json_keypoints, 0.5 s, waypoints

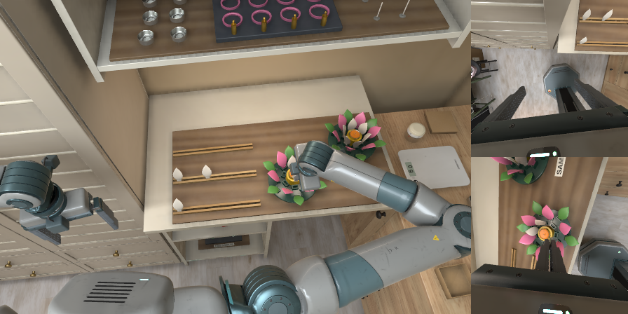R 428 -459 131, 30 -4 -95, -94 12 -30, 4. L 342 138 323, 0 0 -100, 0 -100 0, 128. Base. Camera -17 -174 1120, 50 -10 -86, -26 -97 -4
{"right": {"points": [391.5, -453.4, 245.2, 439.2, -460.0, 134.6, 416.1, -457.1, 127.2]}, "left": {"points": [342.4, 138.1, 442.7, 342.3, 64.3, 322.6, 342.2, 212.3, 322.8]}, "base": [0.0, 0.0, 0.000]}

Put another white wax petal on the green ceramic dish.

{"right": {"points": [387.8, -456.1, 205.0, 436.8, -463.9, 94.9, 412.5, -459.9, 86.9]}, "left": {"points": [343.3, 139.0, 442.3, 343.3, 65.0, 322.2, 343.2, 213.0, 322.3]}, "base": [0.1, 0.4, 0.000]}
